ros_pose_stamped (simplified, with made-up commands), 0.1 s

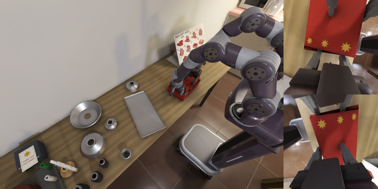R 417 8 126, 2 0 -100, 100 -1 2, 62. L 436 121 88, 0 -37 -93, -100 1 0, 60. Base. Camera 192 744 844, 43 -43 -79, -71 -70 -1
right_pose: {position: {x: 0.4171, y: 0.0079, z: 0.1264}, orientation: {x: 0.709, y: 0.705, z: 0.006, w: 0.006}}
right_gripper: {position: 0.0617}
left_pose: {position: {x: 0.4359, y: 0.1208, z: 0.0877}, orientation: {x: 0.691, y: -0.698, z: 0.132, w: 0.131}}
left_gripper: {position: 0.0601}
base: {forward: 0.0000, left: 0.0000, turn_left: 0.000}

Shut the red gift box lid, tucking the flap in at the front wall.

right_pose: {position: {x: 0.4135, y: 0.0082, z: 0.1178}, orientation: {x: 0.709, y: 0.705, z: 0.002, w: 0.000}}
right_gripper: {position: 0.0602}
left_pose: {position: {x: 0.4347, y: 0.1206, z: 0.0813}, orientation: {x: 0.692, y: -0.698, z: 0.127, w: 0.132}}
left_gripper: {position: 0.0605}
base: {forward: 0.0000, left: -0.0001, turn_left: 0.000}
